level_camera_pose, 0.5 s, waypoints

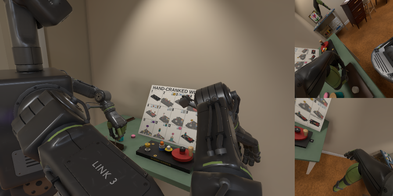R 214 296 440, -1 100 0, 84 1 54, 96, tips 15 -12 123, 21 106 124, 4 106 125, -13 107 122, -28 104 102. L -153 412 819, 0 100 -1, -75 0 66, 0, tips 18 -37 106, 20 -53 108, 7 -43 68, -10 -40 61, -21 -39 55. Base. Camera 1264, 0 24 97, 100 1 0
R553574360499600500584501554096t500500500i500500500m500500500r500500500l500500500 L462603455500600499425500566000t500500500i500500500m500500500r500500500l500500500 B500500500

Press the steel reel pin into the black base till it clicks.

R554574360500600500584500554096 L462599455t500494497i501506497m500500496r500499496l500499497
